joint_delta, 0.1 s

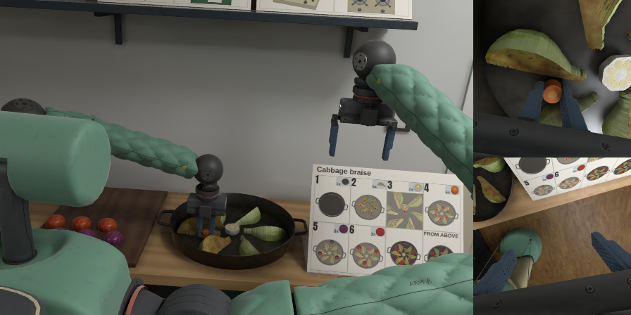R joints 163 77 -128 111 -64 116 -145, 529 -546 380, 0 0 -100, 0 -100 0, 110. L joints 107 10 -108 97 -74 73 83, 697 -173 27, -1 0 -100, 1 -100 0, 25. Torso joints 534. Camera -409 -330 705, 93 6 -36, 9 -99 5

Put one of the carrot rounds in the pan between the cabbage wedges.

R500501500500499500499500 L496499496501494496502490
